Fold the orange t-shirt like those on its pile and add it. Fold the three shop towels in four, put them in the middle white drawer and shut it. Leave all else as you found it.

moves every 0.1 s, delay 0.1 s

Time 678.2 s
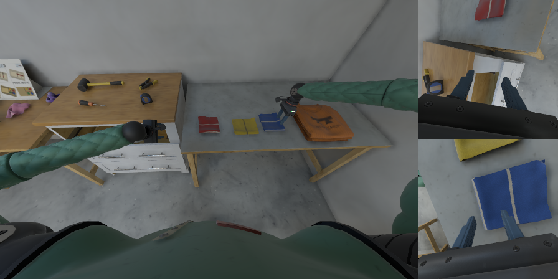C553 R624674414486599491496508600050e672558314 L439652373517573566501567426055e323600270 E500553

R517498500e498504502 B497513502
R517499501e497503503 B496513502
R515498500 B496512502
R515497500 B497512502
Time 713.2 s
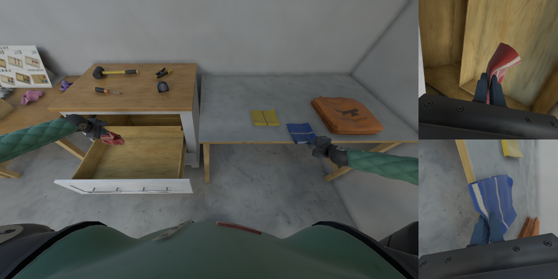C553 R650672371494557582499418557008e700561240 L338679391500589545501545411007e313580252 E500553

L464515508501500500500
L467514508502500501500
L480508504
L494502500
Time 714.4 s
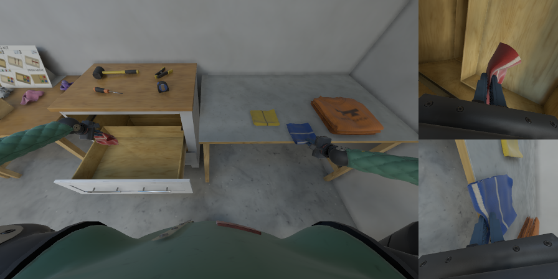C553 R650672371494557582499418557008e701561240 L323686395499588547500547412007e314584255 E500553

hold
hold
hold
hold
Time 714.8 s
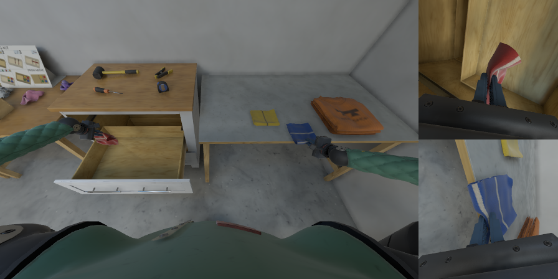C553 R650672371494557582499418557008e700561240 L323686395499588547500547412007e314584255 E500553

hold
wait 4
L500500499
R500498499e500505501 L500503499e502508503
Re500508499 L500506499e501512503
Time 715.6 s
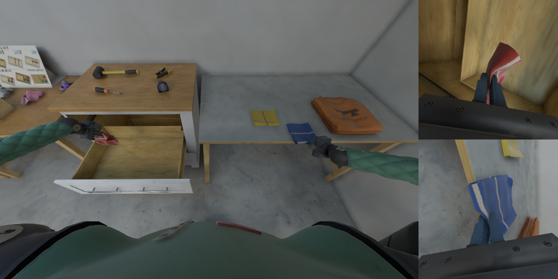C553 R650672371494557582499418557008e700561240 L323687395499588547500547412007e314584255 E500553

Re500510497 L500509499e501515503
Re500511496 L500511499e501517503
Re500513494 L501514499e501520503
Re500515493 L501515499e501522503
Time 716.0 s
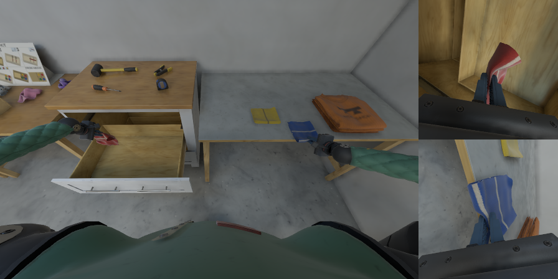C553 R650667371494557582499418557008e701559237 L323686395499588547500547412007e314583255 E500553

Re500516492 L500517499e501524503
Re500517492 L500519499e502525503
Re500517492 L500519499e502524504
Re500516494 L500519499e502524504
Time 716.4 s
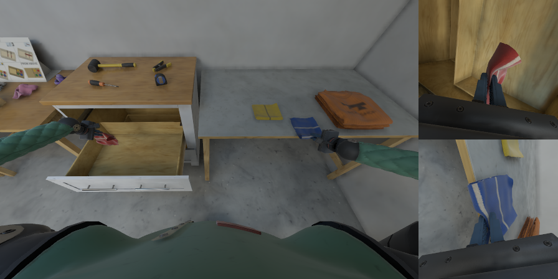C553 R650658371494557582499418557008e701557232 L323687395499588547500547412007e314583255 E500553

Re500516495 L500518500e502523504
Re500515495 L501518500e501522504
Re500516495 L500516499e501522502
R500500499e500516495 L500513499e501521501
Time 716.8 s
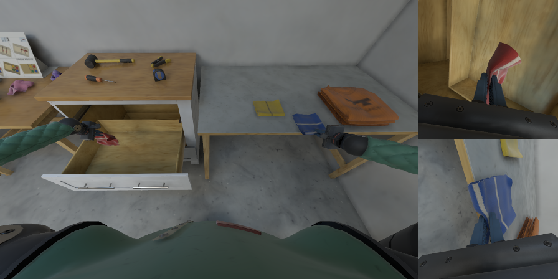C553 R650650371494557582499418557008e701555228 L323687395499588547500547412007e314583255 E500553

Re500513497 L500510499e501517502
Re500510500 L500509499e501514503
L500506499e501510503
R500500499 Le501506503
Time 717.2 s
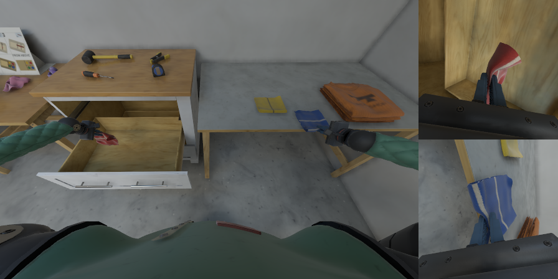C553 R650644371494557582499418557008e701555224 L323686395499588547500547412007e314584255 E500553

hold
hold
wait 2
L498502514502500499500
L495506529503500499500
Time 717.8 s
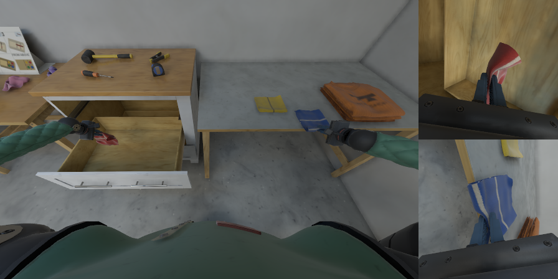C553 R650644371494557582499418557008e701555224 L323686395499588547500547412007e314584255 E500553

L494508534504499500500
L493508533504499500500
L493508530504500500500
L494508528505500501500
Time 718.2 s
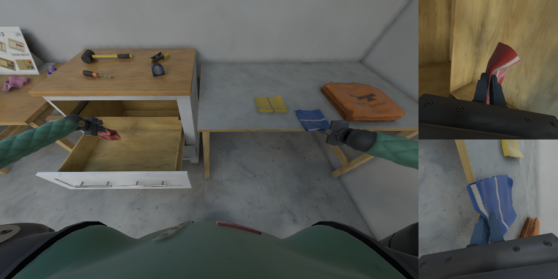C553 R650644371494557582499418557008e701555224 L321690409500586551501551414007e319594264 E500553

L495509527505500501500
L495510527504500500500
L494511528504499500500
L494512529504499500500
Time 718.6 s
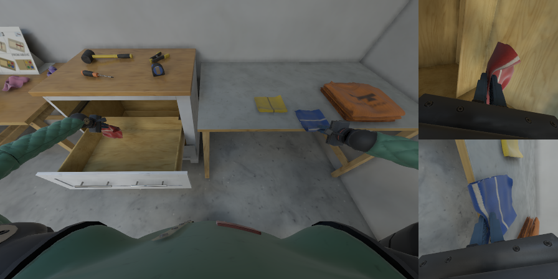C553 R650644371494557582499418557008e701555224 L318694421500583556501556417007e324603273 E500553

L494512526504500501500
L495512524504500501500
L496512519504500500500
L498513513504500500500
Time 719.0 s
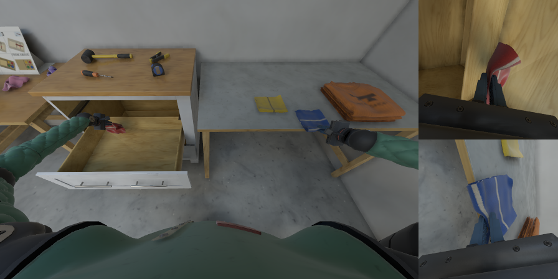C553 R650644371494557582499418557008e701555223 L315700433500579561501561421007e332611282 E500553

L498513506503499501500
L499514501
L500514498501500500500
L500514496
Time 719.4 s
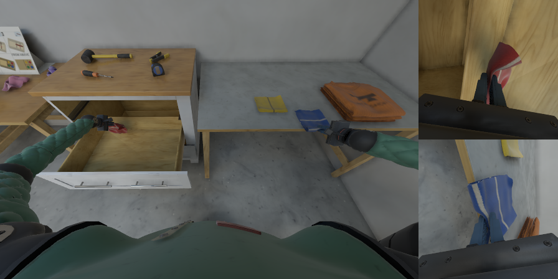C553 R650644371494557582499418557008e701555223 L315707437500577564501564423007e337616287 E500553

L500514495
L501514493499500500500
L501513490
L500513488499500500500
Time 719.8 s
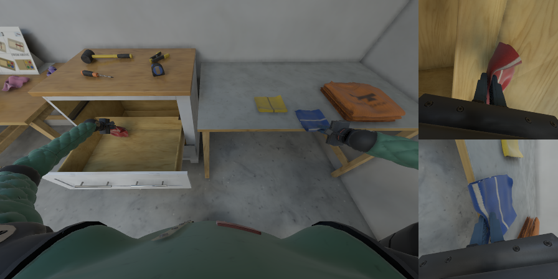C553 R650644371494557582499418557008e701555223 L315714435500577563501563423007e339620287 E500553

L500514486498500500500e502503500
L500514486
L500512487499500500500
L501513487498500500500
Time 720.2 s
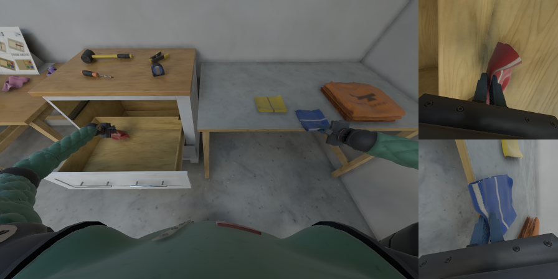C553 R650644371494557582499418557008e701555223 L314720430500579562501562421007e339621285 E500553

L501513487
L501513487499500500500
L501513487499500500500
L500512486498500500500
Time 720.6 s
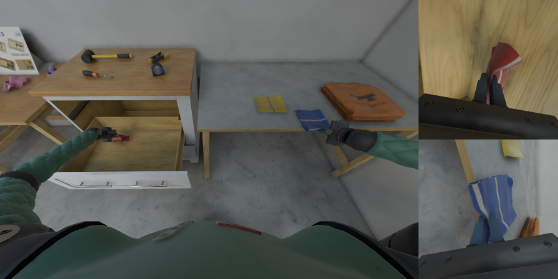C553 R650644371494557582499418557008e701555224 L315727424500580560501560420007e339623283 E500553

L501512485498500500500
L500512485498500500500
L500512485498500500500
L500512485497500500500
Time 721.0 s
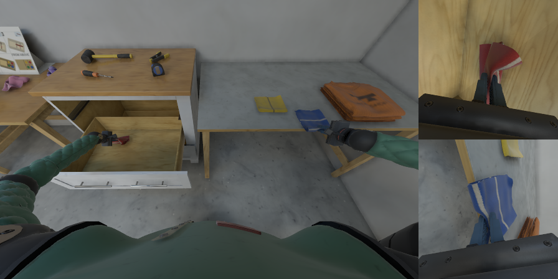C553 R650644371494557582499418557008e701555224 L315733418500582558501558418007e338624280 E500553

L501511485497500500500
L501509486498500500500
L500508486
L499507487499500500500
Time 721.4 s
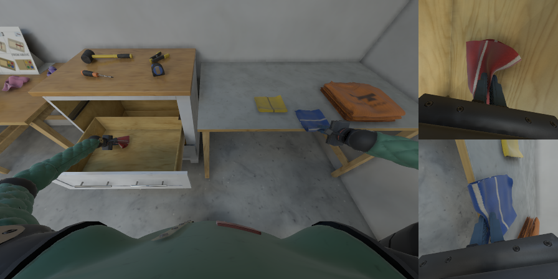C553 R650644371494557582499418557008e701555224 L315738412500584555501555416007e338625277 E500553

L500507487
L501506489499500500500
L500503493
hold
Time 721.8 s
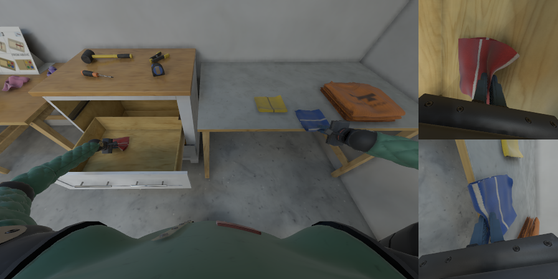C553 R650644371494557582499418557008e701555224 L315742407500585553501553415007e337626275 E500553

hold
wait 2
L500502497
L500505496
L501505497
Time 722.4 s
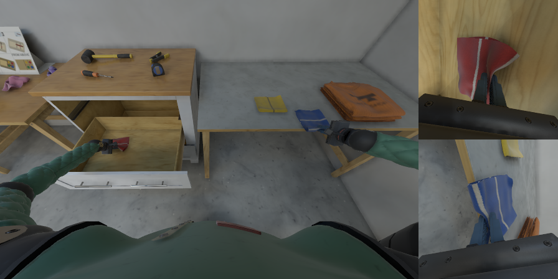C553 R650644371494557582499418557008e701555224 L315743406500585553501553415007e337626274 E500553

L501501500500500500505
L500499501
L500497502500499500507
L500496503
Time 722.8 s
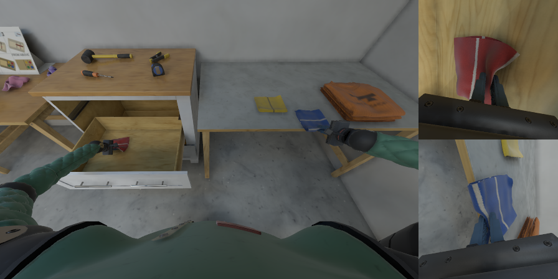C553 R650644371494557582499418557008e701555224 L315744406500585553501553415012e338627275 E500553

L500496503500500500505
L500496500
L500495497499500500500
L500493492498500500500
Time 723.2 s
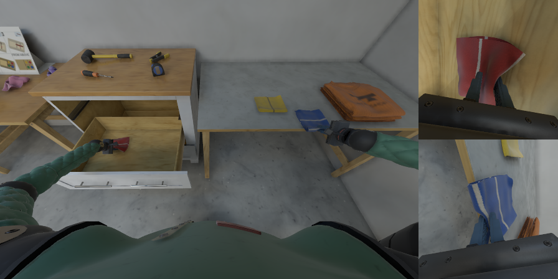C553 R650644371494557582499418557008e701555224 L315743407500585553501553415024e338627275 E500553

L500492488498500500500e492490496
L500491485498500500500
L501491485498500500506
L501489485498500500500
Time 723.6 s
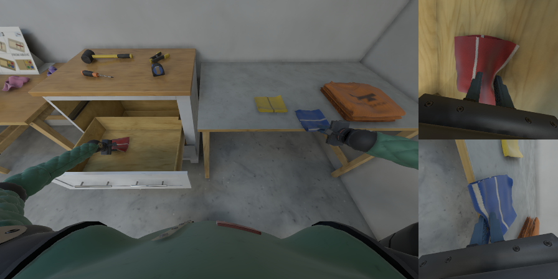C553 R650644371494557582499418557008e701555224 L315741403500586551501551414024e334622272 E500553

L501486486497500499505
L502478487496500499500
L503471487495501500507
L504468487495501500500
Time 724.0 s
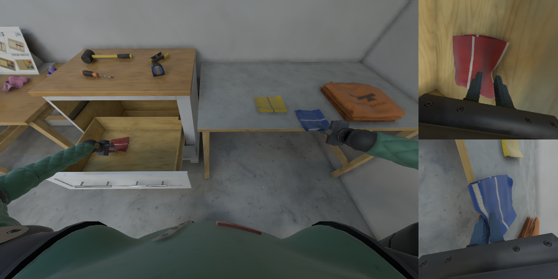C553 R650644371494557582499418557008e701555224 L316735397500588547502547412024e328615267 E500553

L504468488495500500510
L504468488495500500500
L503469488495500500500
L502481492497500499500
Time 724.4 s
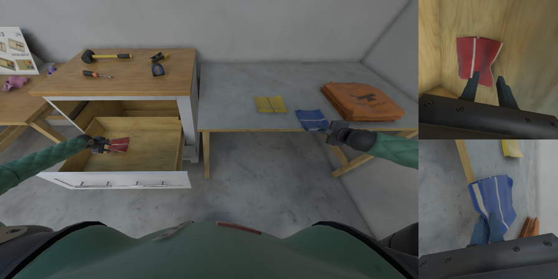C553 R650644371494557582499418557008e701555224 L317721392499592540501540408034e322604262 E500553

L501493497
hold
hold
hold
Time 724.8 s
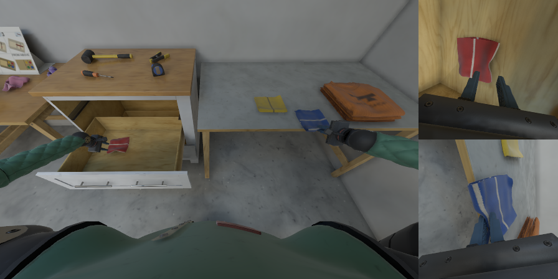C553 R650644371494557582499418557008e701555224 L318717390500593537501537407034e320601261 E500553

hold
L508477497499500500505
L517456495498500500503
L521447494
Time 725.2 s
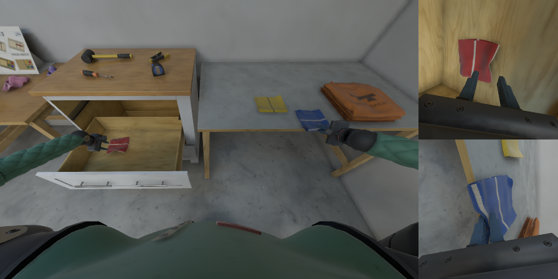C553 R650644371494557582499418557008e701555224 L320711389500593537501537407039e320599260 E500553

L524450493498500500500
L525452494498500500500
L526453496498500500504
L528456496498500499500
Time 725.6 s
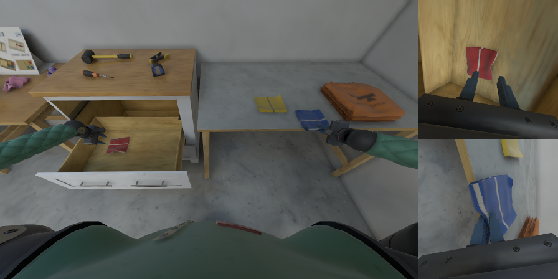C553 R650644371494557582499418557008e701555224 L330691387499594534501534406037e314587255 E500553

L529457495498500499505
L531460495498501499500
L532461497498501500500
L534463497498500499500
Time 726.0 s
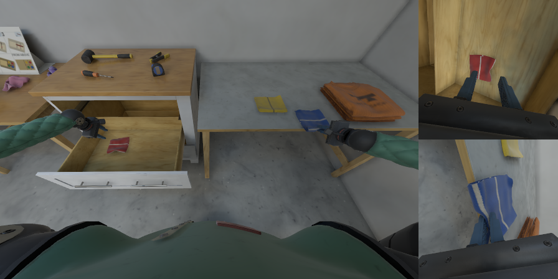C553 R650644371494557582499418557008e701555224 L343673385500595532501532405042e312579252 E500553

L536465496498500499500e500494506
L539465496498500499505e501497508
L541466497499500499503
L543467497499501499500
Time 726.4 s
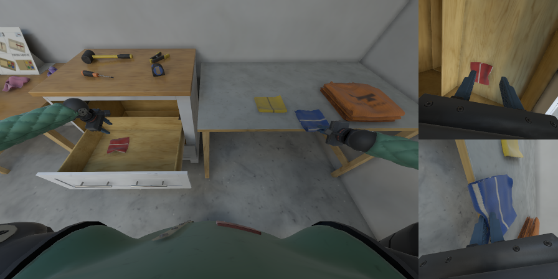C553 R650644371494557582499418557008e701555224 L359658384501596529501529404047e312576254 E500553

L545468496498501498500
L548468497
L547471497499500499500
L549472497499500499500
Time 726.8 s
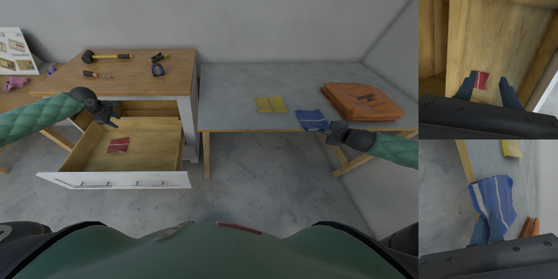C553 R650644371494557582499418557008e701555224 L379645383503596528501528404045e313578258 E500553

L549474498498501499500
L549476498498501499500
L549478498499500498503
L549480499499500498500
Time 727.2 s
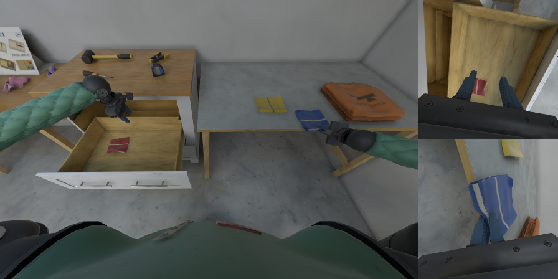C553 R650644371494557582499418557008e700555224 L401634382504597525501525403045e317586269 E500553

L549482500498501499500e519518539
L549484500498501499500
L549483501498500499500
L550485501498500499500
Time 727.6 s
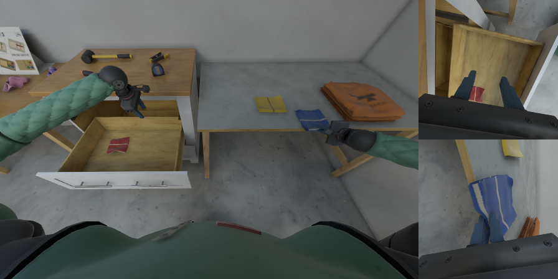C553 R650644371494557582499418557008e700555224 L422626382506597523501523403048e325593284 E500553

L551485501498500498500
L550486501498500498500
L550486502498501499504
L552487503497501499500
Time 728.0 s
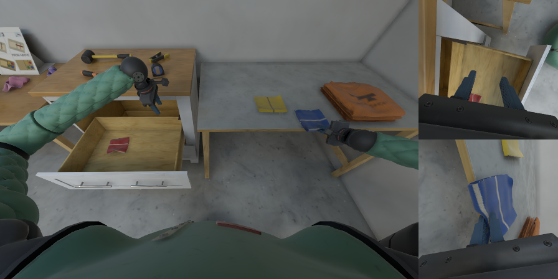C553 R650644371494557582499418557008e700555224 L445620383508598520501520402048e337600302 E500553

L552489503497500499500
L552490503498500498500e542506541
L552492503498500498500e536491540
L552493503e537489539
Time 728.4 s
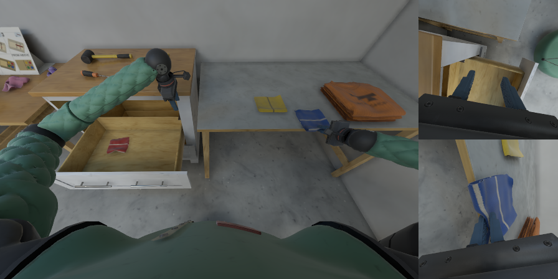C553 R650644371494557582499418557008e700555223 L468616385509598516501516401052e354604320 E500553

L551495504498500499500e542496536
L551498504497501498503e539489534
L552499505497501498500e540489532
L552500507498500499500e547497530
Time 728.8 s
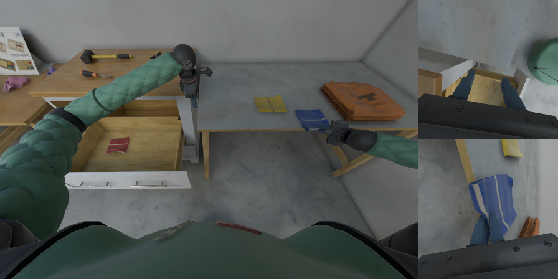C553 R650644371494557582499418557008e700555223 L490615387511599512501512401053e370599336 E500553

L553501507498500499495
L553501508497500499500
L553502509497500499500
L553502510498500499500
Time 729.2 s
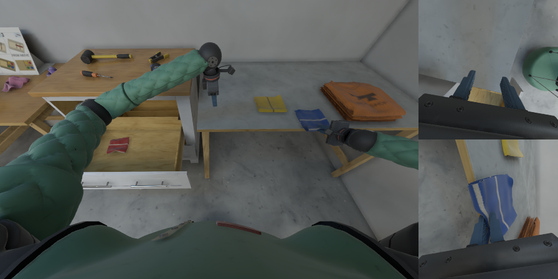C553 R649644371494557582499418557008e699555223 L514616391511599507501507400050e390598347 E500553

L552503510498500499500
L552504510498500499500
L552505510498500499500
L550505510498500498500
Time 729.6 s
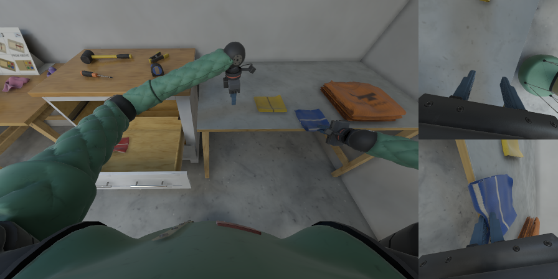C553 R649644371494557582499418557008e699555223 L537618395512599503501503400050e413599355 E500553

L551505510497500498500
L547505509498500499500
L545506508498500499500
L544506507498500499500e549494503
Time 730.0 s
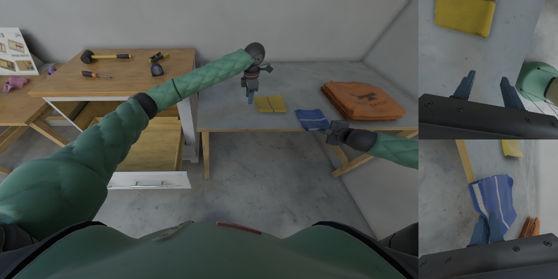C553 R649644370494557582499418557008e699555223 L559622400513599499501499400050e434599358 E500553

L543506506498500500500
L541507505
L539511504499500500500
L537513504499500501500
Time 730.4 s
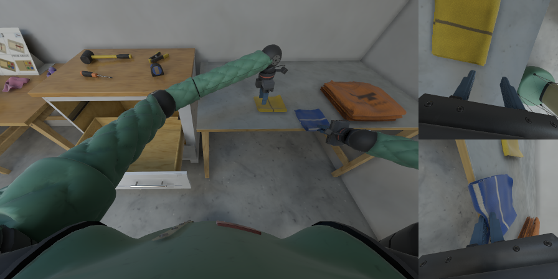C553 R649644370494557582499418557008e699554223 L578625403513599495501495400050e453596359 E500553

L536514503
L535514503500500501500
L530514503499500501500
L518508501
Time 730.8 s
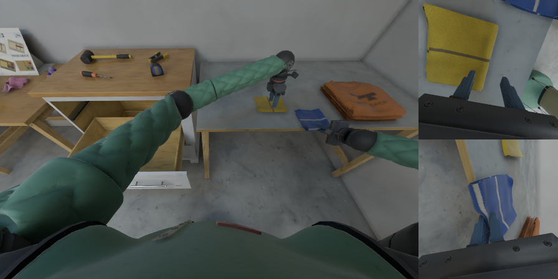C553 R648644370494557582499418557008e698555223 L594632405511599493501493400050e471595356 E500553

hold
hold
hold
hold
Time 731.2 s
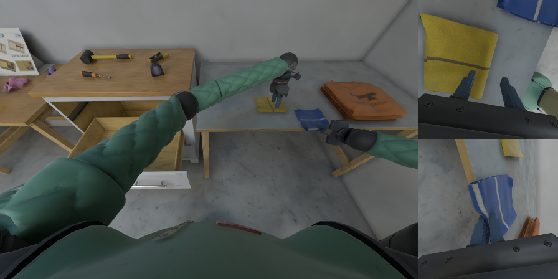C553 R648644370494557582499418557008e698555223 L597634405511599493501493400050e476595355 E500553

hold
hold
hold
hold
L500505498
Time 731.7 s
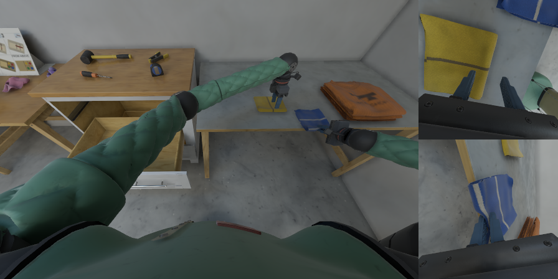C553 R648644370494557582499418557008e698555223 L597634405511599493501493400050e476595355 E500553

L502512498500500501500
L502514499
L501512499500500501500
L500510499
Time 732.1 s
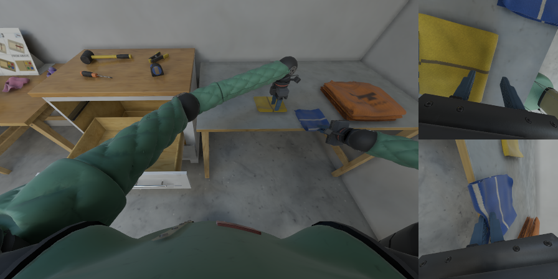C553 R648644370494557582499418557008e698555223 L598638405510599493501493400050e478596354 E500553

L500507499e509499497
L499505499
L499503499
L499502498
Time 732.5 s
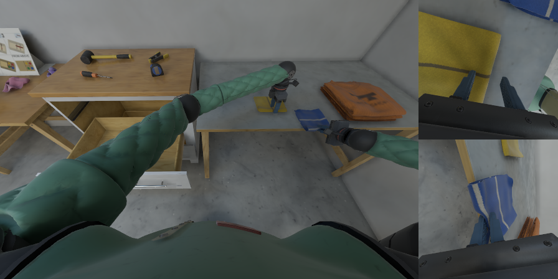C553 R648644370494557582499418557008e698555223 L598643405509599493501493400050e478597354 E500553

hold
hold
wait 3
L498498499
hold
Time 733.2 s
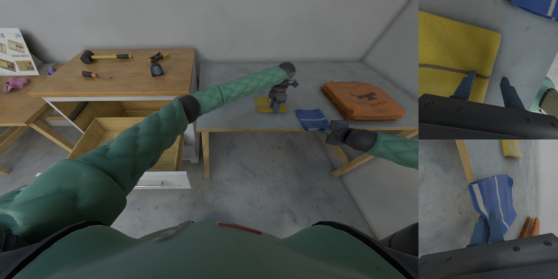C553 R648644370494557582499418557008e698555223 L598644405509599493501493400050e478598353 E500553

hold
hold
L499500498501500500500
L499503497
L499502492
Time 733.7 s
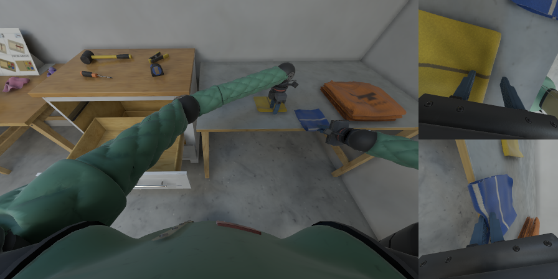C553 R648644370494557582499418557008e698555223 L598644404509599493501493400050e478598353 E500553

L499499487
L499498485
L500499483
L500499480
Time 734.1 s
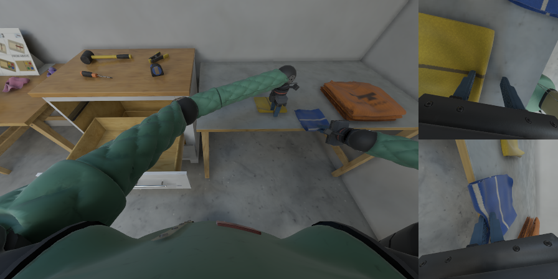C553 R648644370494557582499418557008e698555223 L598645399509599494501494400050e476600353 E500553

L500498479
L499498478
L499498479
L499499479
